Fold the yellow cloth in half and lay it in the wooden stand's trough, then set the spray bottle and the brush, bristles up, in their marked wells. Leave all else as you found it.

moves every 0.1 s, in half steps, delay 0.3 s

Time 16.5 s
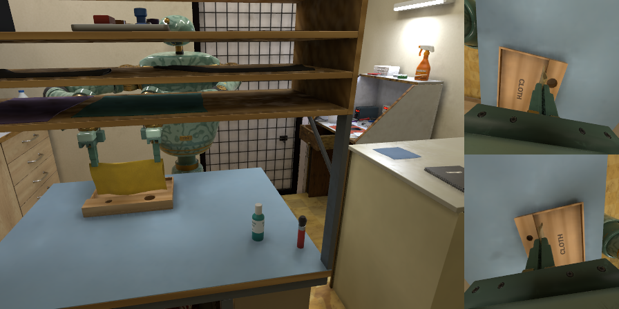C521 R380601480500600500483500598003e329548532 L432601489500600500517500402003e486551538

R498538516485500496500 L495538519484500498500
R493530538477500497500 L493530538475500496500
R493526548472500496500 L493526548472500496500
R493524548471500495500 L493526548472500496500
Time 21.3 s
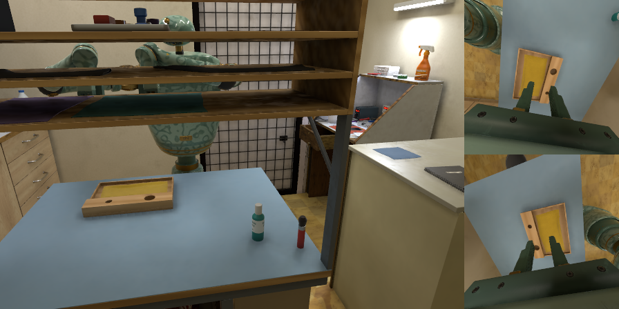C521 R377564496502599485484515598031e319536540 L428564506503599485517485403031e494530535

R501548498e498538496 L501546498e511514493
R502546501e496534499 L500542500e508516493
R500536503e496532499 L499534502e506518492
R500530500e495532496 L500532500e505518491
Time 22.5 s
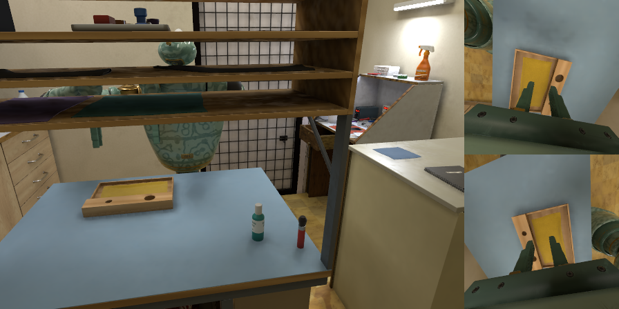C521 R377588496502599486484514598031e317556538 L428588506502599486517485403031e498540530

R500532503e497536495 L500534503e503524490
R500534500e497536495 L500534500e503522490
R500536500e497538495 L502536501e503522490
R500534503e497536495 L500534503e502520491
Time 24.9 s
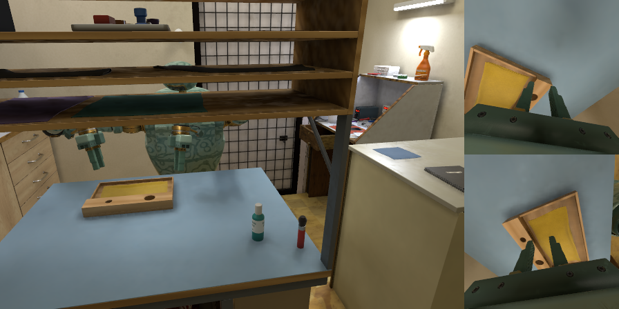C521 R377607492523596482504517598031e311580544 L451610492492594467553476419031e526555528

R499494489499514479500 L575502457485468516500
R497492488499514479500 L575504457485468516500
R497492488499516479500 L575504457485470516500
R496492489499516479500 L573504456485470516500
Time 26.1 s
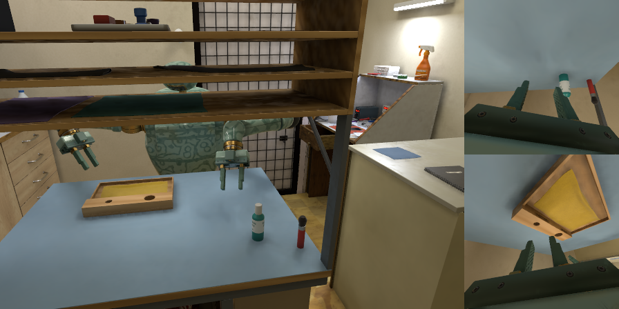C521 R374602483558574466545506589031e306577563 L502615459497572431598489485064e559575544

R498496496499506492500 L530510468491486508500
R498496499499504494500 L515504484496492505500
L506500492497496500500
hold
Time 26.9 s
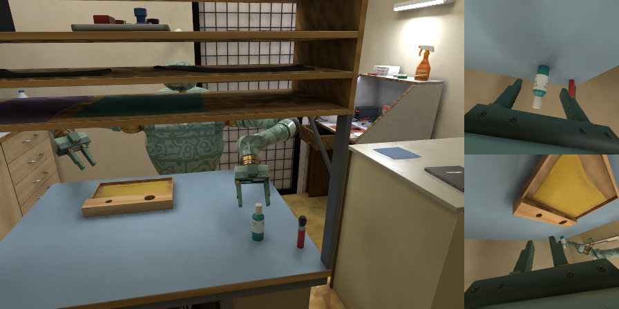C521 R373600481564565459554500584031e305577567 L516620445505564423600500506076e559582544

hold
L503508487
L505516468502500501492
L506522451
L506522444500500500492e465506470
L505518448
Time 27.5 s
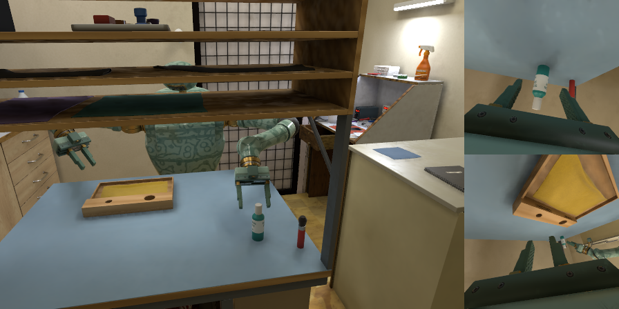C521 R373600481564565459554500584031e305577567 L517621443505564424600500506076e559582543

L502510456
L501508463
L501504470
L501500483
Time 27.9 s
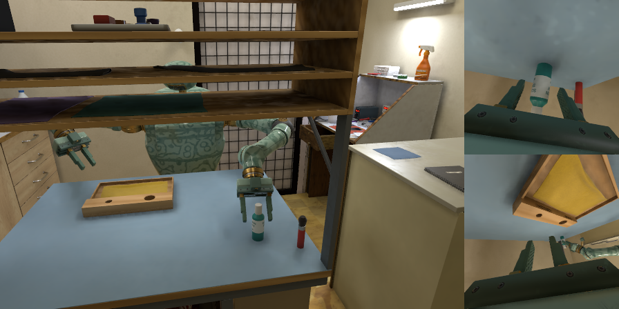C521 R373600481564565459554500584031e305576567 L518626430505565424600500506066e550585536

L501498493
hold
L500500500
hold
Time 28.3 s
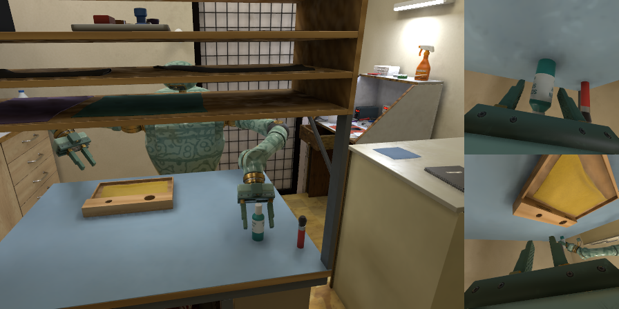C521 R373600481564565459554500584031e305576567 L518627425505565424600500506066e546585533

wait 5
L500496503
hold
hold
hold
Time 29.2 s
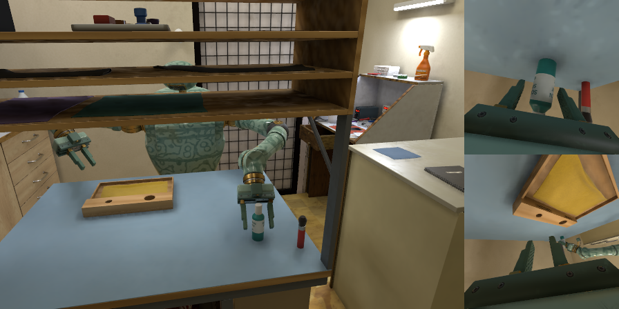C521 R373600481564565459554500584031e305576567 L518627425505565424600500506066e546586533

L500500500500500500460
L500500500500500500460
L500498500500500500460
L499498502500500500490
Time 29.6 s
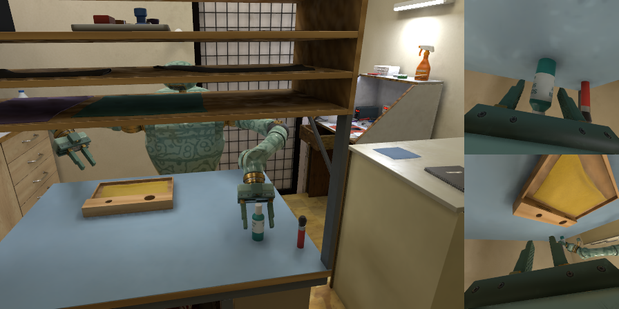C521 R373600481564565459554500584031e305576567 L518627425505565424600500506048e546586533

L499498502500500500490
L502498501500500500490
L502498501
hold
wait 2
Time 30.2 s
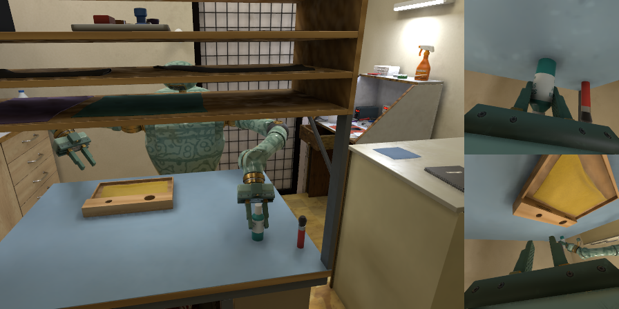C521 R373600481564565459554500584031e305576567 L518627425505565424600500506035e546586533

hold
L499482502
L499462502
L500444500
L500438500
L499444502
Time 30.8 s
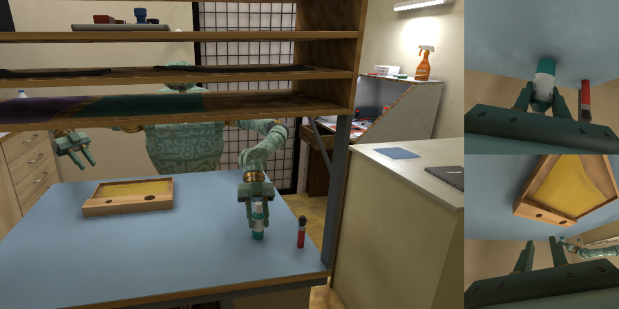C521 R373601481564565459554500584031e305576567 L518624425505565424600500506035e546585533

L499460502
L502478501
hold
hold
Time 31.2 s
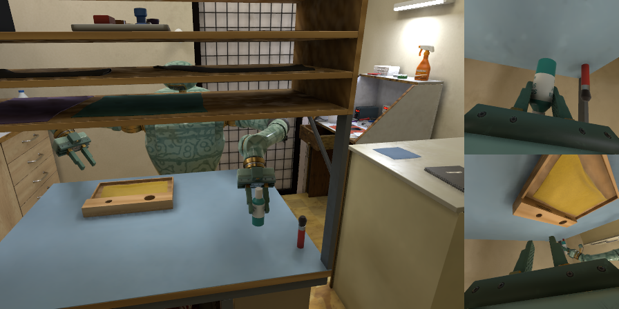C521 R373600481564565459554500584031e305576567 L518612425505565424600500506035e546579533

L499498502
L495496503
L479490511500502500500e503488505
L460482522498506499500e503482502
L437476532498508499500
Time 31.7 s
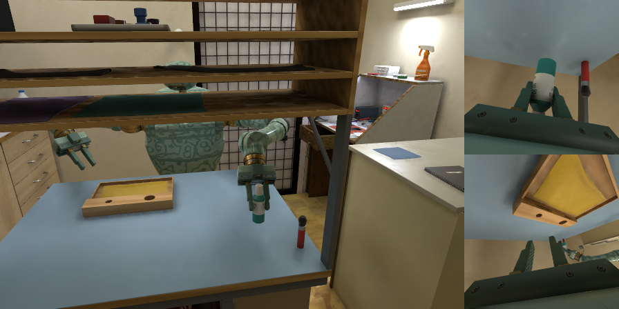C521 R373600481564565459554500584031e305576567 L518611425505565424600500506035e546579533

L417476541500510500500
L406484545502512501500
L400492549502514501500
L400496549500514500500
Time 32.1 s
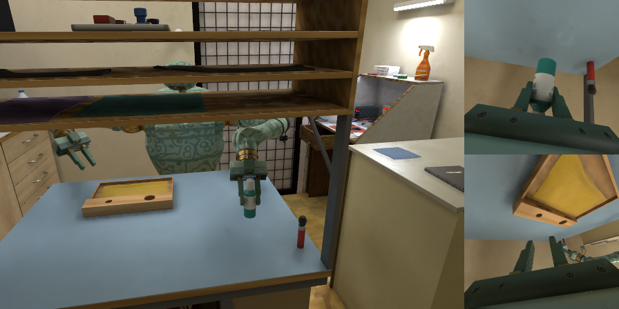C521 R373600481564565459554500584031e305576567 L507607431502564423600500502035e547575533

L400498549500512500500e477486487
L400498549500512500500e471484485
L399498550500514500500e468490482
L401500552502514501500e462490480
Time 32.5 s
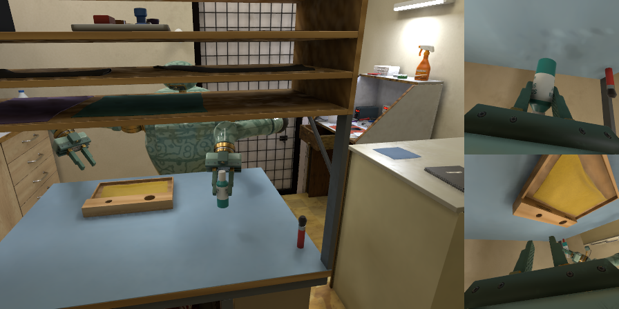C521 R373600481564565459554500584031e305576567 L489606440495564423600500493035e544574532

L402500550502512501500
L400496549500512500500
L400498549500512500500
L400498549500514500500
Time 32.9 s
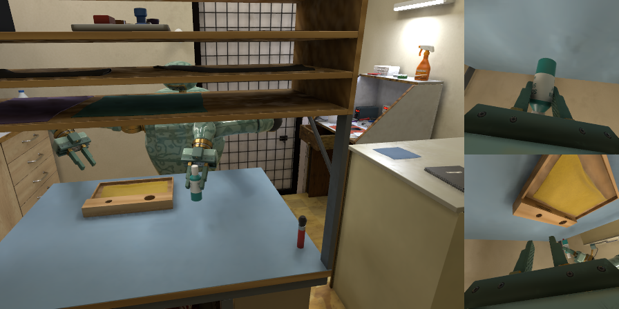C521 R373601481564565459554500584031e305577567 L467606450488564424599500484035e537571528

L402498550500514500500
L405502550499512502500
L411508545499512502500
L433514534500510500500e452498493
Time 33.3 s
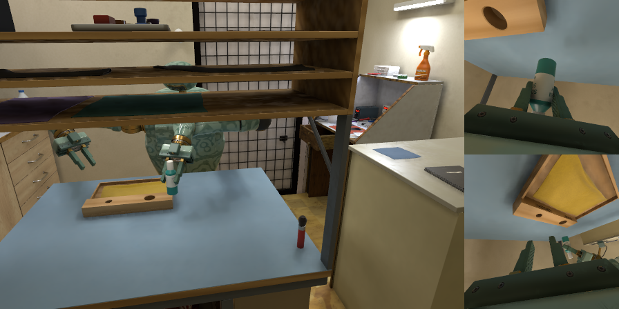C521 R373600481564565459554500584031e305577567 L442606462480565426596500473035e522569522

L457516522500506500500
L479510514
L492504507
hold
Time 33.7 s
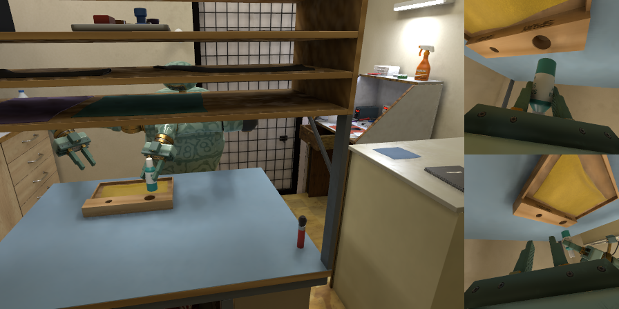C521 R373600481564565459554500584031e305576567 L425609471474564428594500466035e511569521

L499500502
hold
hold
hold
L500516503
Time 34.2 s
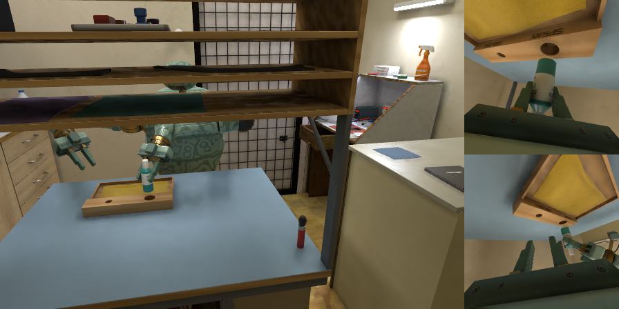C521 R373600481564565459554500584031e305576567 L423610472474564428594500466035e510569520

L502532504
L502532504
L500524503
L500520503
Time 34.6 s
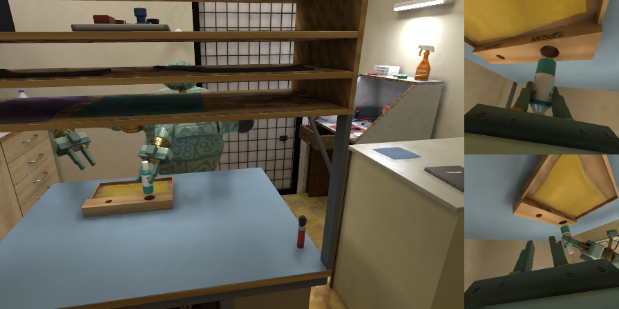C521 R373600481564565459554500584031e305576567 L423614472474564428594500466035e510572520

L500518500
L502512501
L500502503
hold
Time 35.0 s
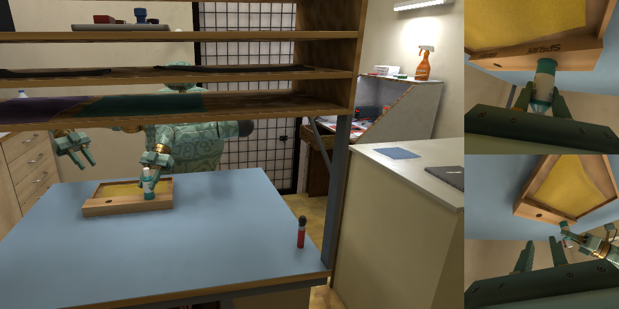C521 R373600481564565459554500584031e305576567 L423618472474564428594500466035e510574520

hold
L500510500
L500520500
L499524502
L500522503500500500525
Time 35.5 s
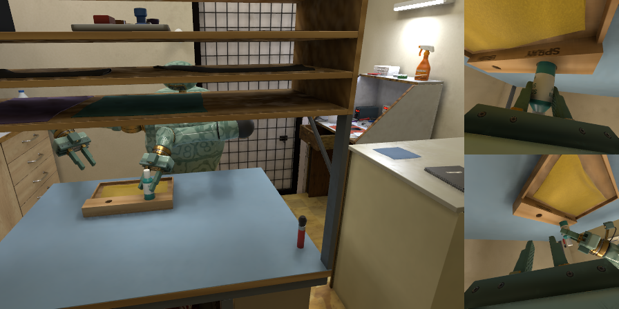C521 R373600481564565459554500584031e305576567 L423619472474564428594500466035e510575520

L502514501
hold
hold
hold
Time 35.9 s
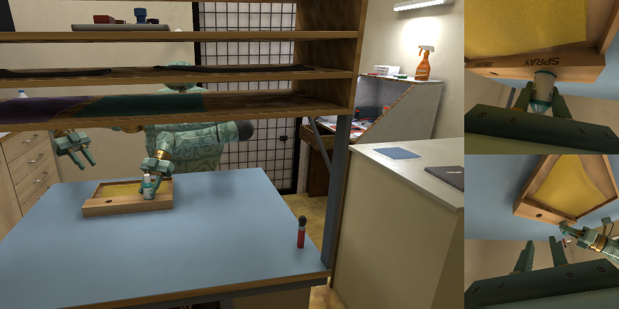C521 R373600481564565459554500584031e305576567 L423624472474564428594500466043e510579519

hold
L507488521
L516478541
L530470552e531468506
L549468551500496500500
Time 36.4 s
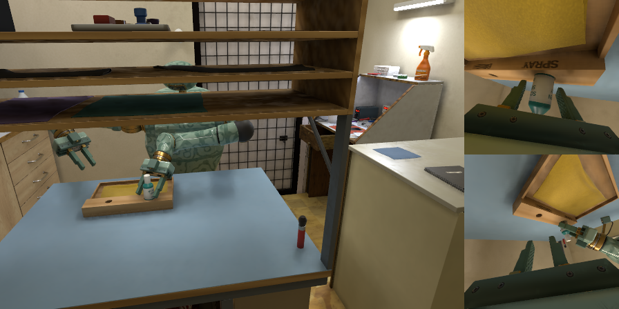C521 R373601481564565459554500584031e305576567 L424624474474564428594500466060e510579520

L574476523500492500500
L596486489501486498500
L606494469501484498500
L605496463500484500500
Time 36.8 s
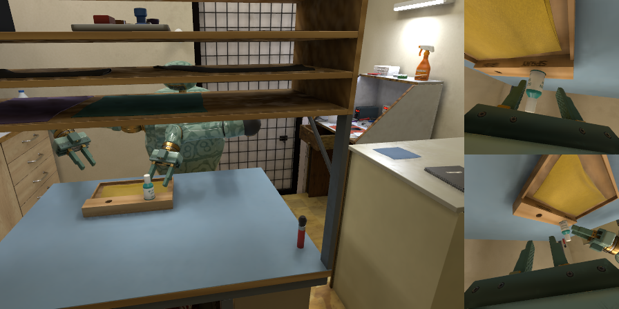C521 R373600481564565459554500584031e305576567 L434618482475564427595500468060e520573522

L605496461500484500500
L605496461501484498500e571496536
L605496461501484498500e563496537
L605496461500482500500e557500537
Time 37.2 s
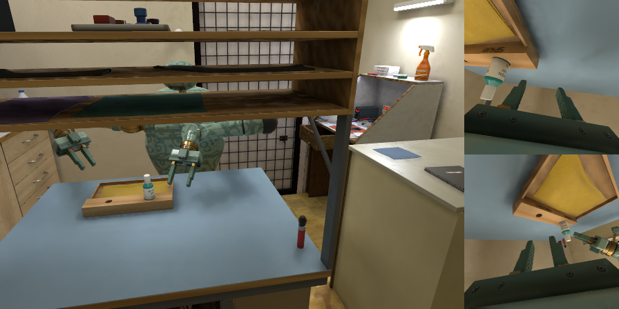C521 R373600481564565459554500584031e305576567 L454617476483564425598500478060e533573526

L604496462500482500500
L604496462500484500500
L605496461500484500500
L604498462500484500500
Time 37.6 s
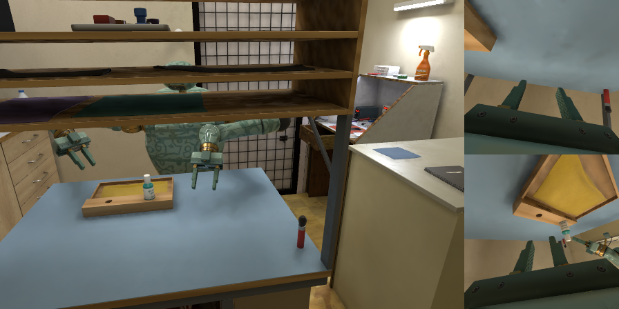C521 R373600481564565459554500584031e305576567 L480616466494564424600500492060e550573536

L603500459500486500500
L603500457498486499500e523504523
L600502454498486499500e515500517
L597506452500486500500
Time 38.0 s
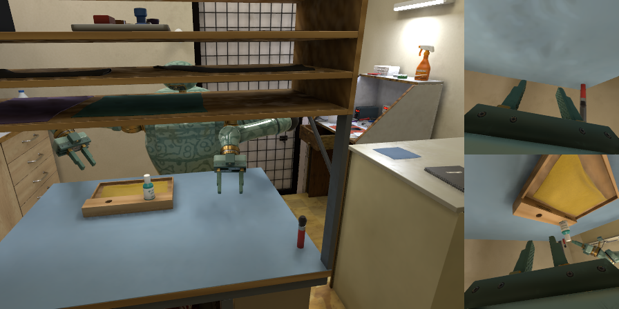C521 R373600481564565459554500584031e305576567 L500616458501565424600501502060e557575542

L595510448500486500500
L590512444500488500500
R500500500 L585514444498490499500
L578512450498490499500
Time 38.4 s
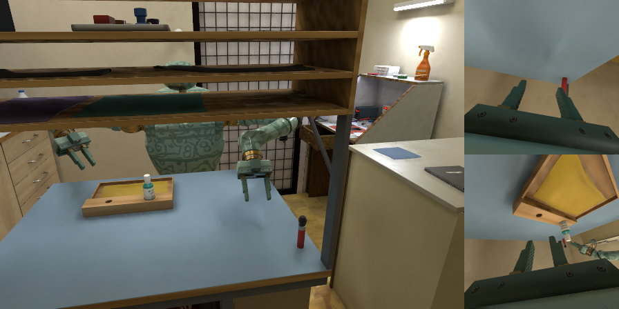C521 R373600481564565459554500584031e305576567 L522617447509565424599500512060e561576547

L558508462
L534504476500496500500
L516502490
L507500495
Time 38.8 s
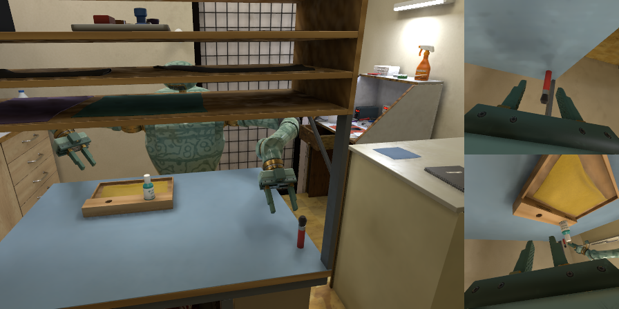C521 R373601481564565459554500584031e305576567 L540620436515565425598500520060e560579545

hold
hold
hold
hold
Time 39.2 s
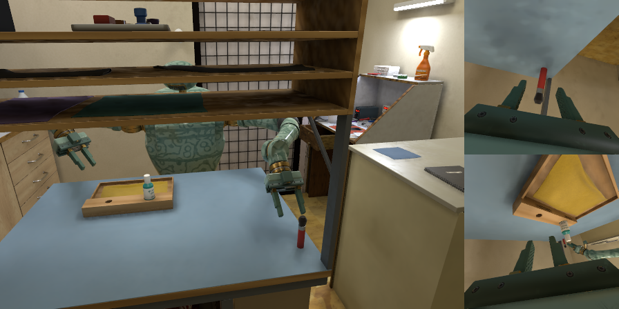C521 R373601481564565459554500584031e305576567 L544621433516565425598500521060e558580543

L506508487500498500500
L512516471498498499491
L515522456
L514522447
L512516449
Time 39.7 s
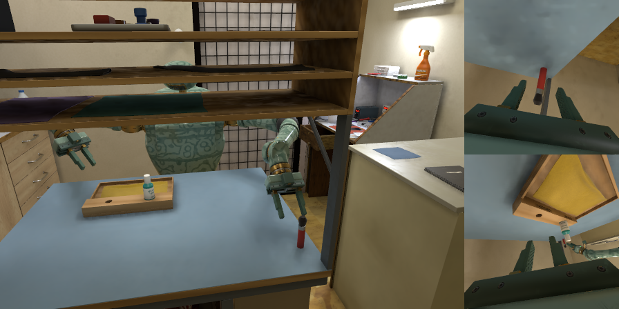C521 R373601481564565459554500584031e305576567 L545623430517564425598500522051e556581541

L512510456
L510506465
L507504472
L504502482
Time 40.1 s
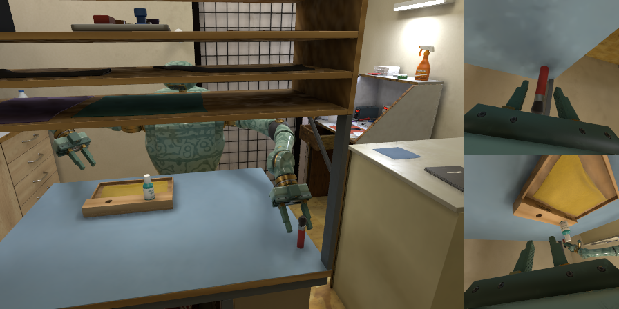C521 R373601481564565459554500584031e305576567 L547626420517565425598500522051e548584534

L502500491
hold
hold
hold
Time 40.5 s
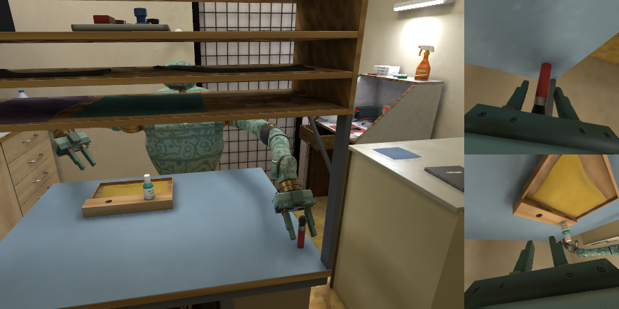C521 R373601481564565459554500584031e305576567 L549628415517564425598500522051e539587529

L500498500500500500460
L500498500500500500460
L499498502500500500460
L500498503500498500481
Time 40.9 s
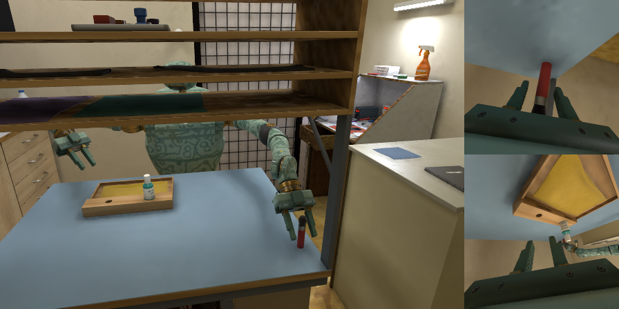C521 R373601481564565459554500584031e305576567 L549628414517564425598500522046e538587528

hold
hold
hold
hold
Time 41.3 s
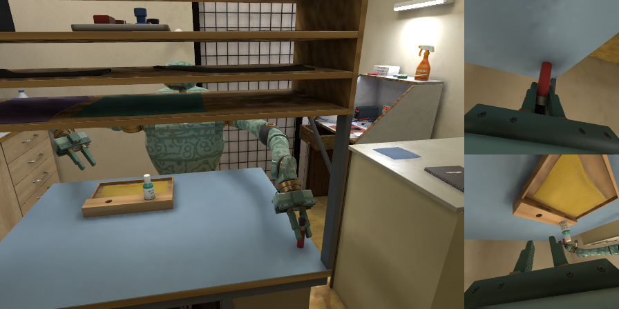C521 R373601481564565459554500584031e305576567 L549627414517564425597500523019e538587528

L500482500
L500464500
L500446503
L500438503e506464502
L500444500
L500460500
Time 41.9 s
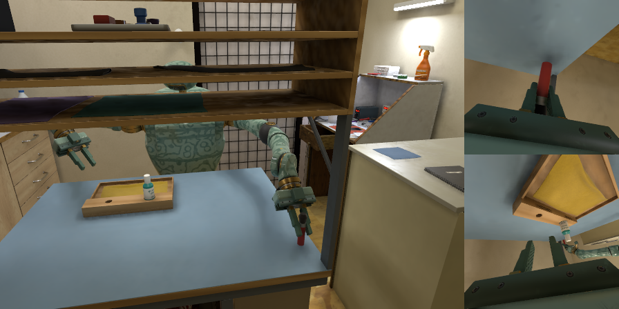C521 R373601481564565459554500584031e305576567 L549623414517564425597500522019e538584528

L499478502
hold
hold
hold
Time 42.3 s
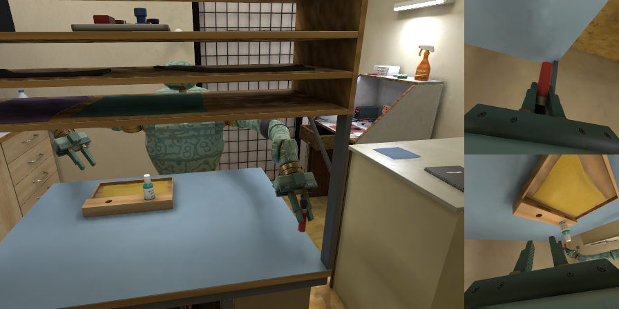C521 R373601481564565459554500584031e305576567 L549613414517564425597500522019e538579528

B500499500
B498493500
B495483499
B492472498
